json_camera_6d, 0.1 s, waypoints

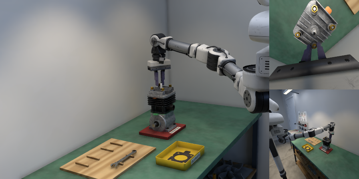R 131 -34 1855, 5 97 25, -95 13 -29, 20. Base. Camera 680, -6 -97 -25
{"arm": {"position": [0.131, -0.034, 1.855], "rotation": [0.314, 0.217, -0.924, -0.948, 0.127, -0.292], "gripper": 0.020}, "base": [0.000, 0.000, 0.000]}

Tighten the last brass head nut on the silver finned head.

{"arm": {"position": [0.131, -0.034, 1.855], "rotation": [0.310, 0.218, -0.926, -0.949, 0.126, -0.288], "gripper": 0.000}, "base": [0.000, 0.000, 0.000]}
